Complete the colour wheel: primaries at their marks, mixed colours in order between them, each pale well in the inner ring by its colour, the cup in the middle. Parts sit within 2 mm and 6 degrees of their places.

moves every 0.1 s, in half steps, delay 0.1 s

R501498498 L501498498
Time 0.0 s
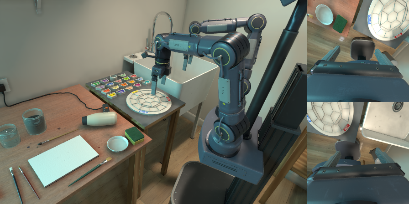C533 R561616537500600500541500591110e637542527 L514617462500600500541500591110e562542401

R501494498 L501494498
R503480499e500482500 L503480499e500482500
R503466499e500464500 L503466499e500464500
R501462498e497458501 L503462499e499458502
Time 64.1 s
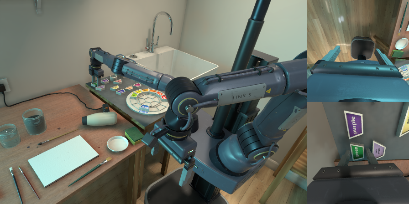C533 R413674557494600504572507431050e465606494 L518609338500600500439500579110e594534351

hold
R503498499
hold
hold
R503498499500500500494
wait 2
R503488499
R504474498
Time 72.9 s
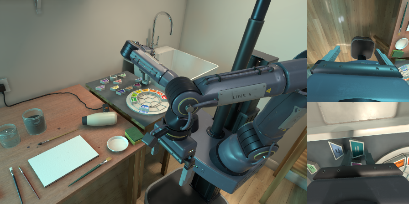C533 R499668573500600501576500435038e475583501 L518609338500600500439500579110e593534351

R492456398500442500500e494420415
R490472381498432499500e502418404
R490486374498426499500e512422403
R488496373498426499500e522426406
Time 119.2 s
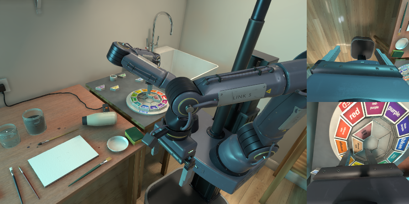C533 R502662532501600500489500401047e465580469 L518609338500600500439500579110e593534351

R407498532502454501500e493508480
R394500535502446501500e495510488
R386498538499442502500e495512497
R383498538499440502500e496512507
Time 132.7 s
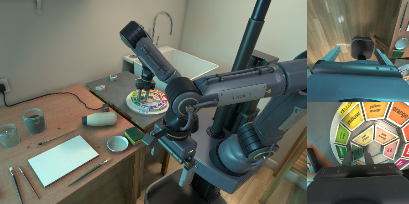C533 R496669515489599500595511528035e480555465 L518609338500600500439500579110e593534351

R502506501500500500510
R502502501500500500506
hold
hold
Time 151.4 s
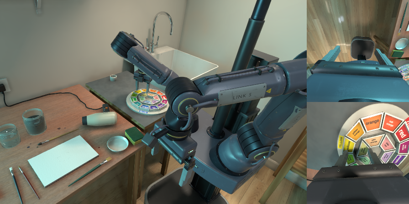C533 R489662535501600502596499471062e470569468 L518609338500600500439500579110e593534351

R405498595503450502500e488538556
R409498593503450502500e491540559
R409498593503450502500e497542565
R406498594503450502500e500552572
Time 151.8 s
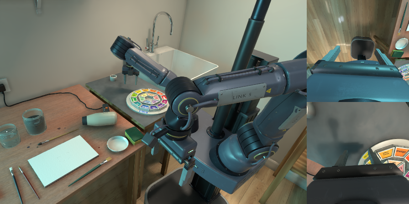C533 R465662558500600505599500514062e468578482 L518609338500600500439500579110e593534351

R408498590503452502500e507554576
R411498589504452505500e515558585
R421500581504456505500e522562585
R432504569502462504500
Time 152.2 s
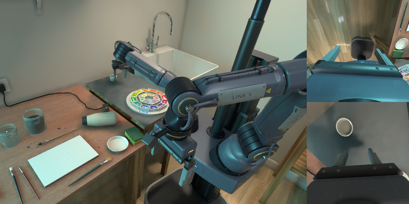C533 R448662575497600506590500544062e471591499 L518609338500600500439500579110e594534351

R454508547501474503500
R473512531501484503500
R486508515
hold
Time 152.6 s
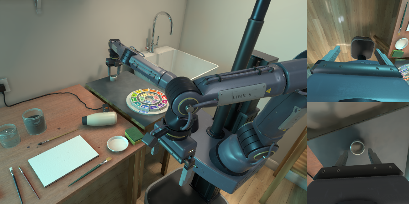C533 R439665584495600505581501559062e476600511 L518609338500600500439500579110e594534351

R502498501502500501500
R503498499
hold
hold
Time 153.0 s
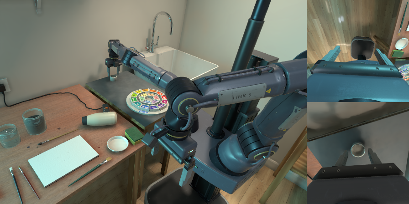C533 R438665584495600506581500559062e476600510 L518609338500600500439500579110e593534351

hold
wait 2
R504496498
hold
hold
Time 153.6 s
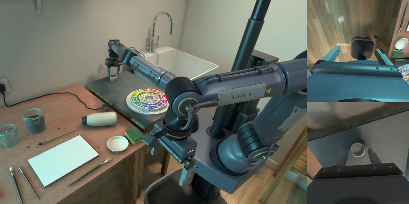C533 R439665584495600506581500559062e476599510 L518609338500600500439500579110e593534351

hold
R502508501
R502520501
R502524501498500499500
R503518499498500499483
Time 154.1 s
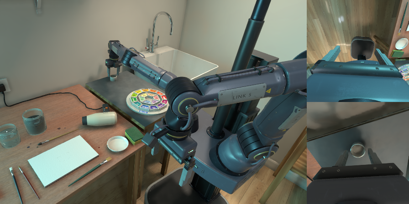C533 R438668584495600506581500559062e476602511 L518609338500600500439500579110e593534351

R503510499
R501504498
hold
hold
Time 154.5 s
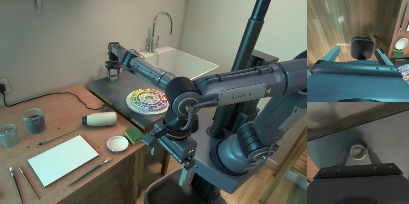C533 R438670584496600505581500559051e476603511 L518609338500600500439500579110e593534351

hold
hold
hold
R503498499502500501497
hold
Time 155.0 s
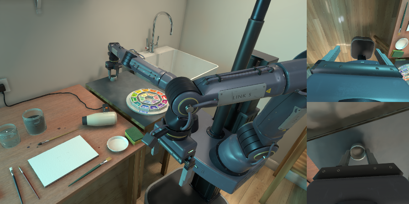C533 R438670584496600505581500559048e476603511 L518609338500600500439500579110e593534351

hold
hold
R511486493
R523474481
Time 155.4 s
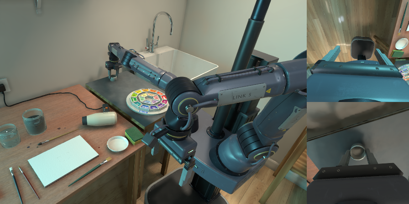C533 R439670584495600506581500559048e475601510 L518609338500600500439500579110e593534351

R540458463
R557452445e473424427
R576450429e481414417
R590454413498500499500e493406413
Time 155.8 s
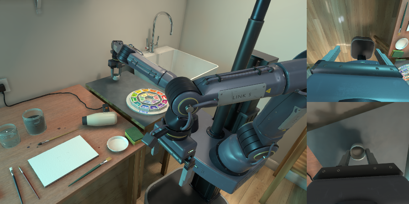C533 R448662575495600506581500559048e470585494 L518609338500600500439500579110e593534351

R597470408e506412418
R598484407e515420426
R597494408e524430435
R596496410e530434444
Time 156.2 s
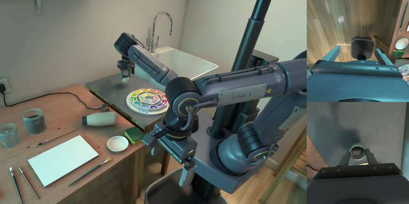C533 R471657553495600506581501559048e474567478 L518609338500600500439500579110e593534351

R597498408e535436448
R594498409e541440454
R597498408498500499500e547442455
R591498414e547450463
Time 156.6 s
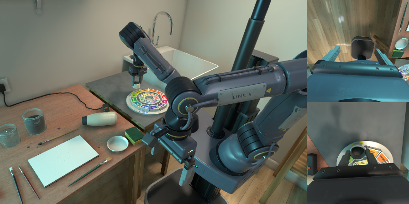C533 R488657536495600505581501559048e483553468 L518609338500600500439500579110e593534351

R584504424e541460469
R569510436e531472479
R548514456
R529514473
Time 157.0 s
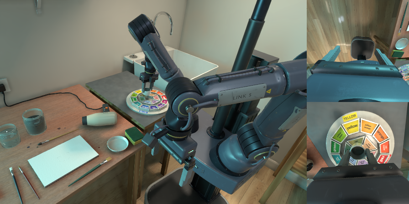C533 R505658521495600505581501559048e491546464 L518609338500600500439500579110e593534351

R515508490
R506502497
hold
hold
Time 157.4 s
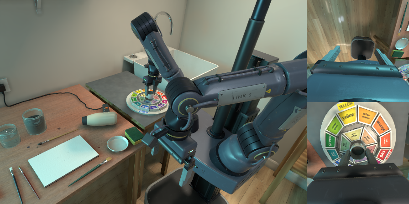C533 R507660518495600505581501559048e492546464 L518609338500600500439500579110e593534351

hold
hold
R501500503
hold
hold
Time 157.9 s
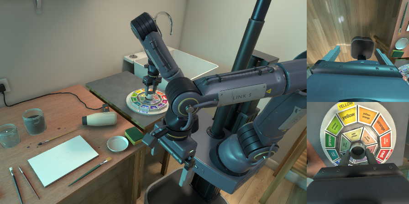C533 R507660519496600505581501559048e491546465 L518609338500600500439500579110e593534351

hold
R502508501
R500518500
R502524501
R502524501
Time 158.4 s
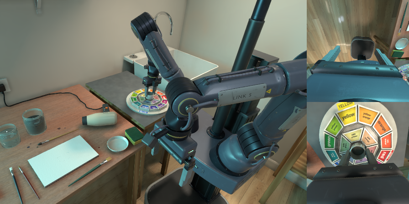C533 R507663519495600505581501559048e491546468 L518609338500600500439500579110e593534351

R502518501
R502512501500500500508
hold
hold
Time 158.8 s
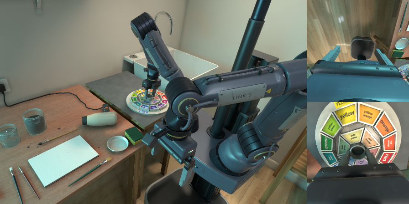C533 R507667519496600505581501559048e491547471 L518609338500600500439500579110e593534351

hold
hold
hold
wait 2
R504490498
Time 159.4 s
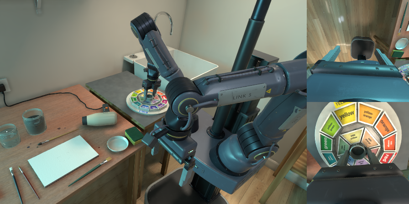C533 R507667519496600505581501559056e491547471 L518609338500600500439500579110e593534351

R506478494500500500540
R507462488500500500540
R508450486500500500540e506490441
R510438487500500500540e495500430
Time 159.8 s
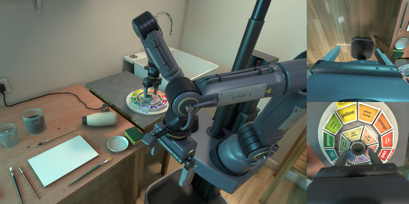C533 R508658517496600505581501559088e493545463 L518609338500600500439500579110e593534351

R508430491500500500530e486508425
R506428494e485514431
R504426498
R502434501
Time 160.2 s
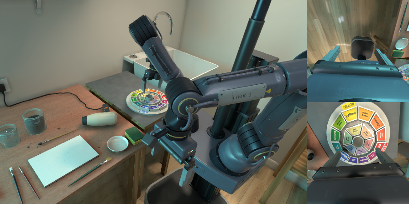C533 R509642515496600505581500559110e491547448 L518609338500600500439500579110e593534351

R502442501
R502458501
R502472501
R503486499
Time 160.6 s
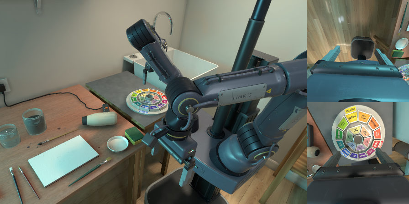C533 R509635516496600505581501559110e490549443 L518609338500600500439500579110e593534351

hold
hold
hold
hold
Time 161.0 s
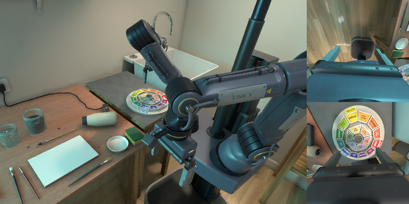C533 R509634515496600505581500559110e490549443 L518609338500600500439500579110e593534351

hold
hold
hold
hold
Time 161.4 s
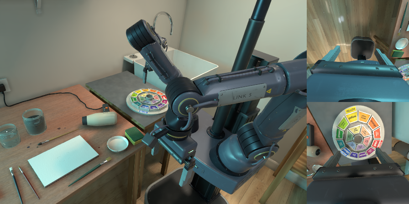C533 R509634515496600505581500559110e490549443 L518609338500600500439500579110e593534351

hold
hold
hold
hold
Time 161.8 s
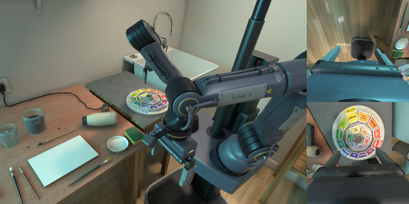C533 R509634515496600505581500559110e490549443 L518609338500600500439500579110e593534351

done
